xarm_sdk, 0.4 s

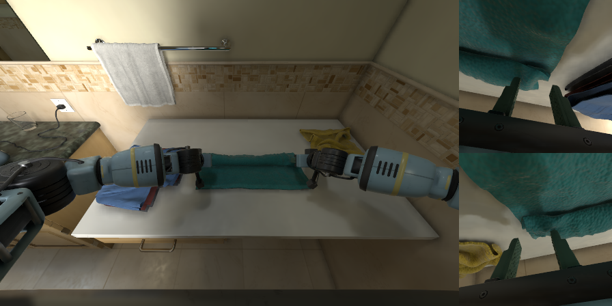R 631 -305 830, 68 1 -74, 0 100 1, 46. L 633 124 828, 68 1 -74, 0 100 0, 46. Base. Head 0 46. Camera 187 0 1330, 70 0 -72, 0 -100 0
right.set_servo_cartesian([631.3, -304.7, 829.5, 179.3, 42.6, 179.8])
right.set_gripper_position(356)
left.set_servo_cartesian([633.4, 123.7, 828.5, 179.8, 42.7, -179.9])
left.set_gripper_position(354)
base.move(0.0, 0.0, 0.0)
head.move(0.1, 45.7)

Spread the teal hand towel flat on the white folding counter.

right.set_servo_cartesian([618.3, -305.8, 852.3, 179.9, 38.3, 180.2])
right.set_gripper_position(310)
left.set_servo_cartesian([620.8, 122.7, 850.7, 179.8, 38.6, -179.9])
left.set_gripper_position(308)
base.move(0.0, -0.1, 0.0)
